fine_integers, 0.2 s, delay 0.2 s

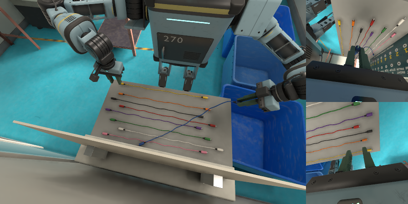R 343 -288 213, 0 0 -100, -1 -100 0, 30. L 341 289 205, -1 -57 -82, 100 -1 -1, 12. Base. Camera 675 -15 765, -42 -12 -90, -21 98 -3
34259,-28761,21341,31396,-117,-7,2997,34096,28900,20487,18847,18703,-5964,1228,0,0,0

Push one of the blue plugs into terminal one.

34196,-28717,21375,31390,-118,1,2997,33454,29849,20472,18865,18692,-5980,0,-4,5,-1
